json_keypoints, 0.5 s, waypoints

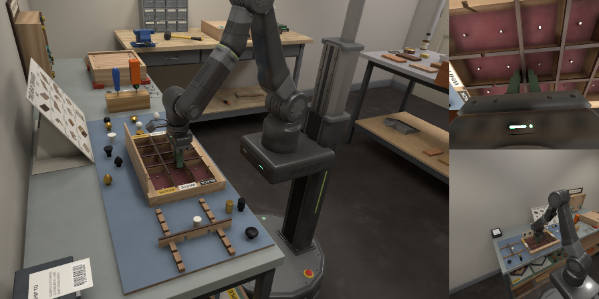R 487 18 42, 0 1 -100, -2 -100 -1, 16. Base. Camera 781 896 660, -40 -75 -52, -90 44 6
{"arm": {"points": [487.1, 17.2, 162.2, 487.3, 36.0, 42.3, 486.7, -0.2, 42.1]}, "base": [0.0, 0.0, 0.000]}

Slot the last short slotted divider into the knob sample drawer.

{"arm": {"points": [486.8, 50.3, 224.4, 487.5, 73.3, 104.4, 486.8, 27.1, 104.4]}, "base": [0.0, 0.2, 0.000]}
